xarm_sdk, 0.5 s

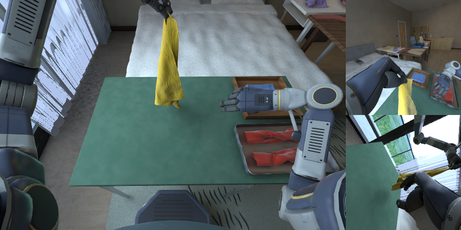R 399 -203 1017, 48 33 -81, -13 94 31, 35, tips 15 22 124, 24 72 125, 6 72 125, -10 40 66, -21 39 59. L 499 16 1287, -18 -65 -74, -72 60 -35, 0, tips 12 -43 125, 17 -52 126, 6 -45 63, -10 -43 56, -22 -42 51. Base. Head 0 57. Camera 71 0 1461, 56 0 -83, 0 -100 0
right.set_servo_cartesian([399.3, -203.2, 1016.8, 159.2, 29.8, 177.4])
right.set_gripper_position(309)
right.move_thumb(14.8, 21.9, 124.0)
right.move_index(23.6, 71.8, 125.4)
right.move_middle(5.9, 71.9, 124.8)
right.move_ring(-10.1, 40.1, 66.1)
right.move_little(-21.3, 39.2, 59.3)
left.set_servo_cartesian([498.8, 16.3, 1287.5, -154.6, -34.9, -144.9])
left.set_gripper_position(0)
left.move_thumb(12.0, -42.9, 125.2)
left.move_index(16.8, -52.4, 125.9)
left.move_middle(6.1, -44.8, 62.6)
left.move_ring(-9.7, -42.8, 56.0)
left.move_little(-21.9, -42.0, 51.1)
base.move(0.0, 0.0, 0.0)
head.move(-0.1, 57.2)

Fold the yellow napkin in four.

right.set_servo_cartesian([388.8, -190.0, 1020.7, 161.1, 39.7, 189.4])
right.set_gripper_position(311)
right.move_thumb(14.9, 21.7, 124.0)
right.move_middle(5.9, 71.6, 124.9)
right.move_ring(-10.1, 40.2, 66.7)
right.move_little(-20.6, 39.3, 59.3)
left.set_servo_cartesian([499.8, 5.0, 1286.3, -153.0, -32.0, -156.8])
left.move_thumb(17.8, -71.9, 112.7)
left.move_index(22.1, -23.0, 111.3)
left.move_middle(6.1, -44.0, 63.2)
left.move_ring(-10.2, -42.3, 56.1)
left.move_little(-21.3, -41.2, 51.8)
